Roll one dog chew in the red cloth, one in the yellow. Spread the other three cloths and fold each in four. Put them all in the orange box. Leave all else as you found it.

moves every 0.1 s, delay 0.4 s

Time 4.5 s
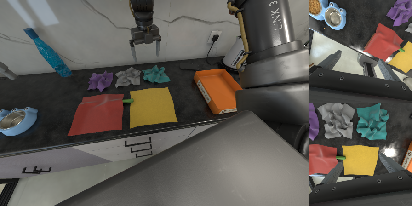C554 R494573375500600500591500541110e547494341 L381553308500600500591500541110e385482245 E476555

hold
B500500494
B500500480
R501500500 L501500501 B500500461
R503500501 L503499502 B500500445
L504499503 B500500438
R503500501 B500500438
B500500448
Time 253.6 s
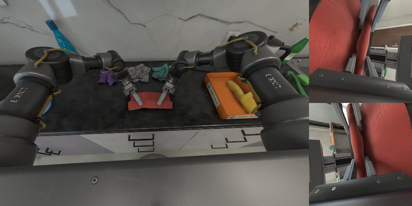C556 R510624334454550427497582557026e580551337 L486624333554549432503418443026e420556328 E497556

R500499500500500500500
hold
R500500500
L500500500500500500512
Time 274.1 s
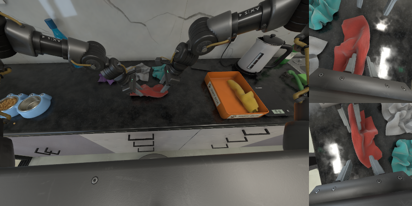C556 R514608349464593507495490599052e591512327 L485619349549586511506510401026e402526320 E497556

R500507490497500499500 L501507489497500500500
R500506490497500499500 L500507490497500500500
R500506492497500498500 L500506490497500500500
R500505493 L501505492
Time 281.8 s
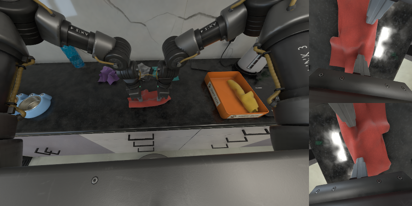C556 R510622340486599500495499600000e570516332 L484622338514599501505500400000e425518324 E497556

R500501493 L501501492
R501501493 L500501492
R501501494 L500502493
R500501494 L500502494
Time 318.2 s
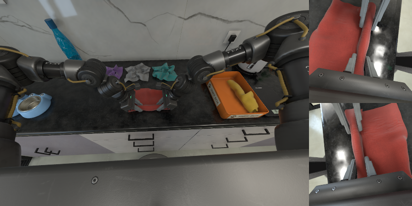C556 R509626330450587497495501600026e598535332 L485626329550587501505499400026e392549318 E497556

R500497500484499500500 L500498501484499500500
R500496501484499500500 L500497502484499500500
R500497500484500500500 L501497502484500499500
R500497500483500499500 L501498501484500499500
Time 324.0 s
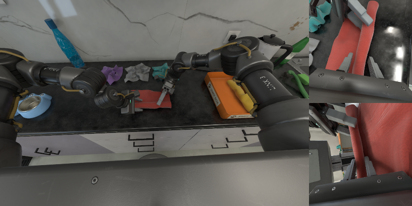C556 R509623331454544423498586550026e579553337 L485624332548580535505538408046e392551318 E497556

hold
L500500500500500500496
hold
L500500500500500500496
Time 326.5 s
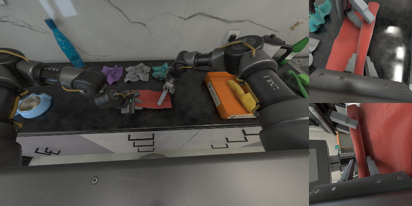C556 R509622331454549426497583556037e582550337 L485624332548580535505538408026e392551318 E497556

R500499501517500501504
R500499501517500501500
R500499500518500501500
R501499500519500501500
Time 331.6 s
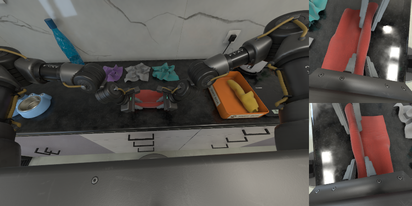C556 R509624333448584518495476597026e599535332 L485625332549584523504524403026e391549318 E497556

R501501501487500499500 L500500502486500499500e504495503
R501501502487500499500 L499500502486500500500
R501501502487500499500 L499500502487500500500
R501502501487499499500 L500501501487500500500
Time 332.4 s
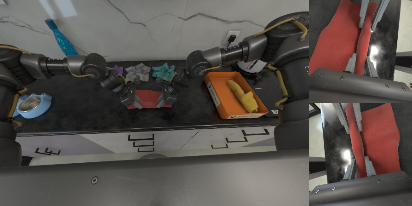C556 R509626334450586487495512599026e598536332 L485626333551586492505488401026e393549319 E497556

hold
hold
hold
hold
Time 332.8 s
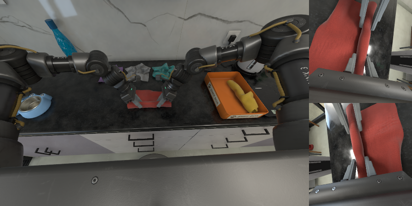C556 R509626335451584476495525597026e596538333 L485626334551584481504475403026e396550320 E497556

R500502499501499499514 L500499500501499501514
hold
R501501499502500499515 L500498500502499501515
R501498501503500499500 L499497500502500501500
R503495502503500499500 L497494500502500501500
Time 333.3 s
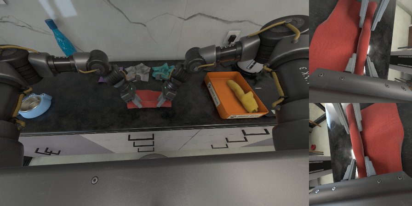C556 R509626335451583475495526597026e596538333 L485626334551583480504474403026e396550320 E497556

R504492502503499498500 L495492501503500502500
R506490502504499497500 L494490502503501504500
R505489502504499496500 L495490502504501505500
R504489502504499496497 L496490501504501505497
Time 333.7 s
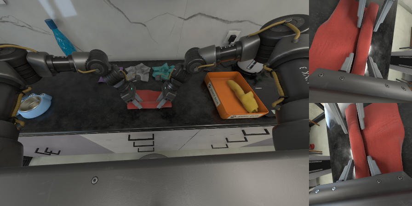C556 R509626335452585477495523597041e596536333 L484625334550585483505477403041e395548320 E497556

R502491500504499494500 L498491499504501506500
R500492499505498493490 L500492499503502507500
R499493498505498491500e478478500 L501493498503503509491
R499493498505498491491 L501494498503502510482
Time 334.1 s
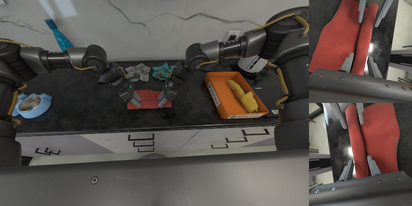C556 R511622336456588481495519598041e595531332 L482621334546588486506482402041e395544320 E497556

R498494497504498490500 L502494497503502511500
R498496497503498490493 L502496497502502510492
R498499497502499491500 L502499497501501509500
R499501497501499492495 L502501498501500508495
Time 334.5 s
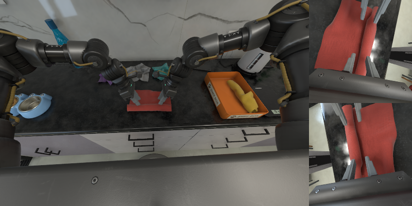C556 R511619335465593486494513599022e588523332 L482618334536593489505487401022e402537322 E497556

R499502497500500493500 L502502498500500507500
R499503498500500493495 L502503498500501507495
R499503498500500494500 L501503498499501506500
R499503498500499496500 L501502498500500504500
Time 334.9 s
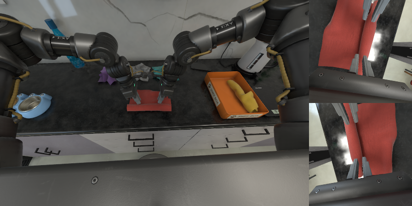C556 R511618334477597489494510599006e579519332 L483617333524597491505490401005e410532325 E497556

R499501499500500498500 L500501499500500502500
R500501499500500499500 L500501499500500501500
L500500500
hold
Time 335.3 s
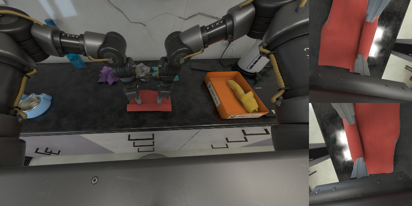C556 R510618333486598489494510599000e573518332 L484618332516598490505490401000e416531326 E497556

hold
R499500496 L501501495e501498500
R499501491 L502502491e501498500
R499502489 L502503488
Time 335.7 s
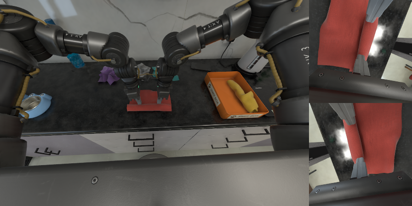C556 R510619333487599489494511599000e572518332 L484618332514599491505490401000e417531326 E497556

R500503490 L501503490500501500500
R500503494 L501504494
R500505497 L501505497
R500505499 L500506499
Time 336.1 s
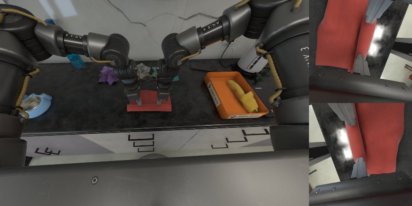C556 R510619331487599489494511599000e572518333 L484619329514599491505490401000e417531326 E497556

R500505500 L500506499
R500503500
hold
hold
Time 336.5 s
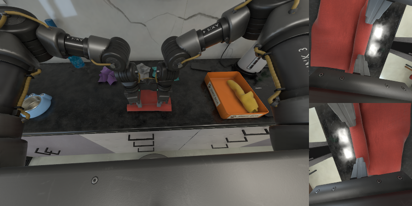C556 R510621329487599489494511599000e572519333 L484621328514599490504490401000e417532326 E497556

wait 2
R500501499 L500501500
hold
R500502499 L500502500
R499502501 L500502501
R499502503 L500502503
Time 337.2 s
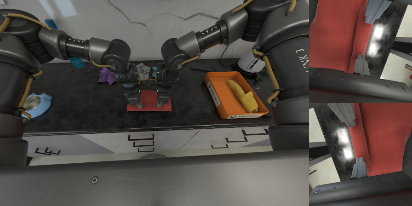C556 R510622329487599489494511599000e571520333 L484622328514599490504490401000e417533327 E497556

R499501505 L500502505
R500502506 L500502506
R500502507 L500502506
R500502507 L500502506
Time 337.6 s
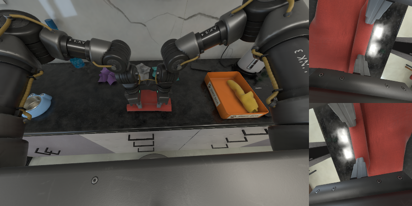C556 R510623329487599489494510599000e571520334 L484622328514599491504490401000e417533327 E497556

R500502507 L500502507
R500502506 L499502507
R500502506 L499503506
R500502507 L499503506
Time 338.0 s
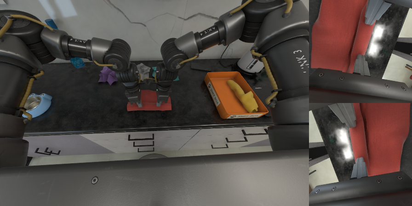C556 R509623332487599489494511599000e571521334 L484623330514599491504490401000e418533327 E497556

R500502507 L500502506
R500502507 L500503507
R500502507 L500502507
R500502507 L499502507
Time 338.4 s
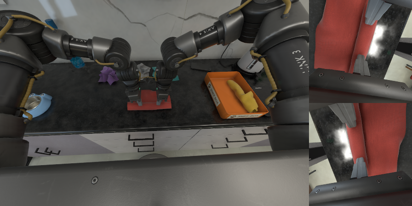C556 R509623334487599489494511599000e571521334 L484623333514599490504490401000e418534327 E497556

R500502506 L499502507
R500502506 L499502507
R500502507 L499502506
R500502507 L499502506
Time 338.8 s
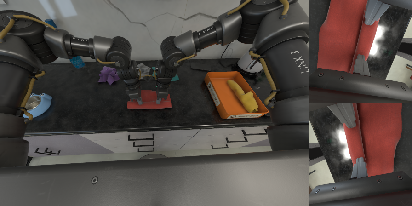C556 R509623336487598489494511599000e570522334 L484623335514599490504490401000e418534327 E497556

R500501506 L499503506
R499501506 L499502506
R499501504 L500501504
R500501502
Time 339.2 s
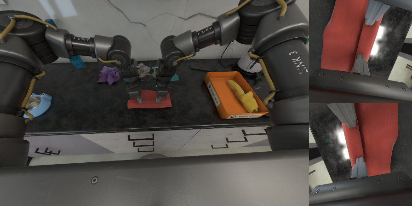C556 R509624339487599489494511599000e570522334 L484623337514599490504490401000e419534327 E497556

hold
hold
hold
R500495500 L499496500
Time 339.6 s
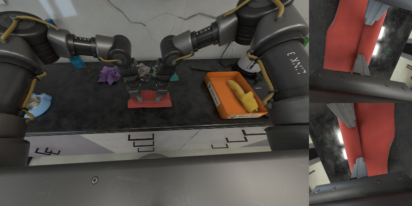C556 R509624340487599489494511599000e570523334 L484623339514599490504490401000e419534327 E497556

R500491500500500501500 L499492500
R501488499 L499490499500499500500
R501490497 L499491497
R501493491 L500494492
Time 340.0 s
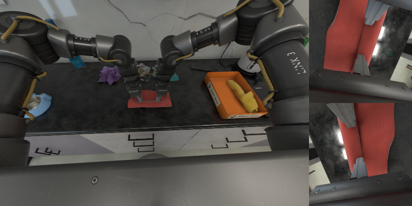C556 R509624340487599489494511599000e570523334 L484623339514599490504490401000e419534327 E497556

R500497485 L500497487
R501499480 L501499483
R501500479 L501500482
R501501485 L501502487
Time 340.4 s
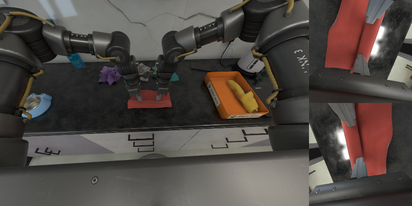C556 R509620339486598489494510599000e572520333 L484620338514599491505490401000e418532327 E497556

R500503493 L501504493
R500505498500501500500 L500505498
R500506499 L500505499
R500504499500500500500
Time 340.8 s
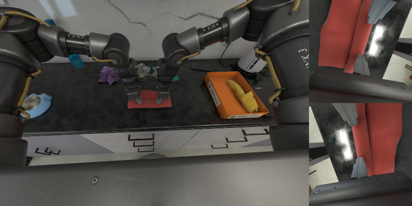C556 R510620332486598489494510599000e573520333 L484620332514599491505490401000e417532327 E497556

R500501500
L500500500
hold
hold
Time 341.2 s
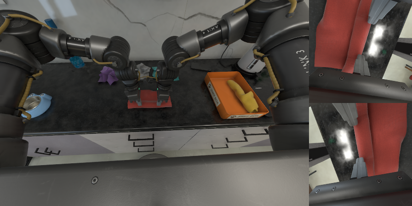C556 R510622331486598489495510599000e573521333 L484621331514599490505490401000e417533327 E497556

R500500500
L500501499
R500501499 L501502499
R500502499
R500502501 L500501501
R499501504 L500501504
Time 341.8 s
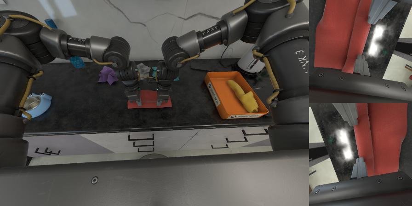C556 R510622331486598489494510599000e573521333 L484622331514599490505490401000e417534327 E497556

R499501506 L500502505
R499502506 L500502506
R500502506 L500502506
R500502506 L499503507
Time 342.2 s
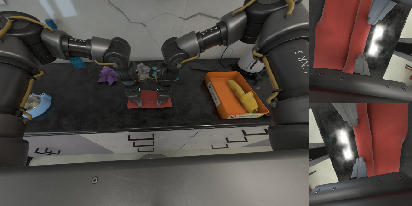C556 R510622332486598489494510599000e573522334 L484622331514599490505490401000e417534327 E497556

R500503507 L499503508
R500503507 L499503508
R500503507 L499503507
R500503507 L499503507
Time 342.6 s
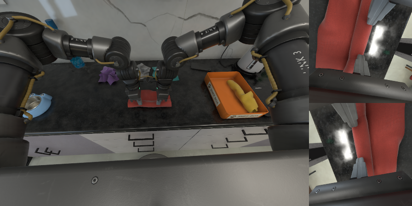C556 R509622334486598489494510599000e572522334 L484622334514599490505490401000e418534327 E497556

R500503507 L499503507
R500503508 L499503507
R500503508 L499503508
R500503507 L499503508
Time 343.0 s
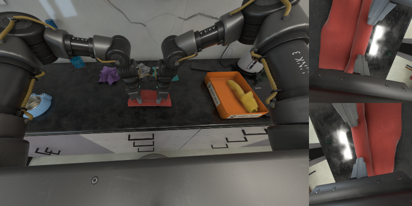C556 R509622336486598489494510599000e572522334 L484622336514599490505490401000e418534328 E497556

R500503507 L499503508
R500503507 L499503508
R500503508 L499503508
R500503507 L499503507
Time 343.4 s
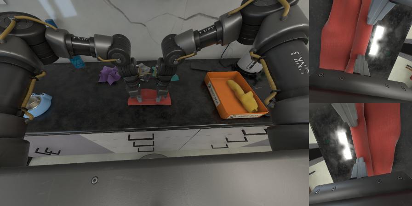C556 R509622339486598489494510599000e572523334 L484622339514598490505490401000e419534328 E497556

R500503506 L499503506
hold
L500503502
hold
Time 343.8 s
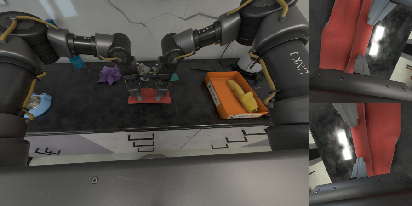C556 R509622341486598489494510599000e571523335 L484622341514598490505490401000e419534328 E497556

hold
R501501501492499500500 L500501501492501499500
R502498501485499499500 L500498501485502498500
R502497501482499499500 L499497501482502498500
R501496500484499499500 L499496500484501499500
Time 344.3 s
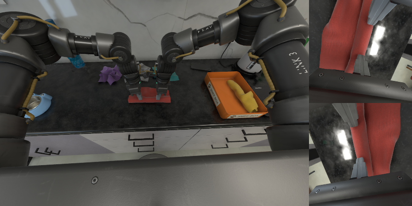C556 R509622342486598489494510599000e571523335 L484622342514599490505490401000e420534328 E497556

R500496499490499499500 L500496498490501500500
R500497499
L500498498499500500500
hold
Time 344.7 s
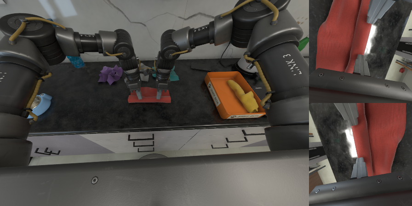C556 R509621342488594469493530595000e568526334 L483621342516594470502469405000e424536328 E497556

R500501500 L500501499
R500502500 L500503499
R500503499 L500504498
R500504498 L500503498
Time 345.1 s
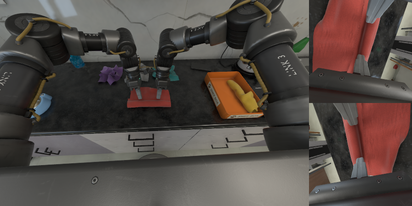C556 R509620342488593466493534594000e567526335 L483620342516593466502465406000e425536329 E497556

L501502499
hold
hold
hold
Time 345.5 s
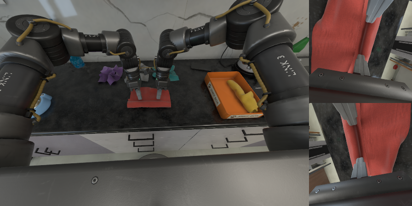C556 R509621342488593466493534594000e567527335 L483621341516593466502465406000e425537329 E497556

hold
L500501499
R500501500 L500502499
R500502499 L500502499
L500502500
R499502501 L500502502
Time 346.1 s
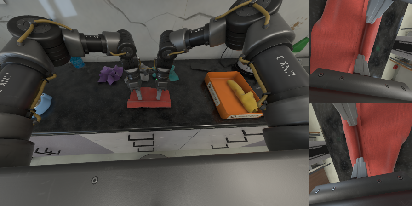C556 R509622342488593466493534594000e567527335 L484622341516593466502465406000e425537329 E497556

R499502504 L500502504
R499503505 L500502505
R500502506 L500503505
R500502505 L500503505
